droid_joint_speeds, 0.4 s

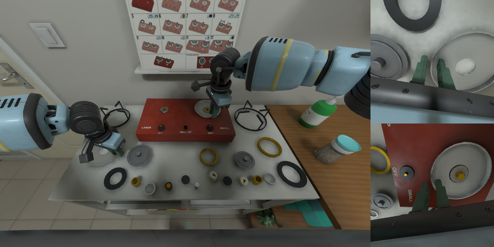R joints 134 22 -108 80 -78 78 -49, 594 -118 103, 1 0 -100, 97 25 1, 14. L joints 130 55 -116 116 85 -70 45, 458 272 17, 1 0 -100, 27 96 0, 21. Torso joints 312. Base. Head 0 50. Camera 220 0 480, 64 0 -76, 0 -100 0

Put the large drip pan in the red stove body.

[0.03, 0.02, -0.01, 0.06, -0.01, 0.03, 0.00, 0.73, 0.00, 0.00, 0.00, 0.00, 0.00, 0.00, 0.00, 1.00, 0.000, 0.000, 0.000, 0.000, 0.00, 0.00]
